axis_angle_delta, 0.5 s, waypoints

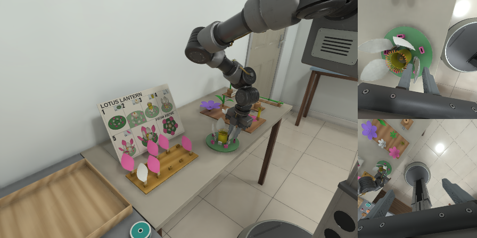R 341 -157 613, 0 0 -100, -20 -98 0, 110. L 365 194 81, 18 7 -98, -92 -35 -19, 24. Base. Camera -318 726 623, 82 -31 -49, -35 -94 0

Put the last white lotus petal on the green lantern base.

right position: 0.0 0.0 0.0
left position: -1.8 3.4 7.7; rotation: -0.31 0.92 0.25 1.8
base: 0.0 0.0 0.0
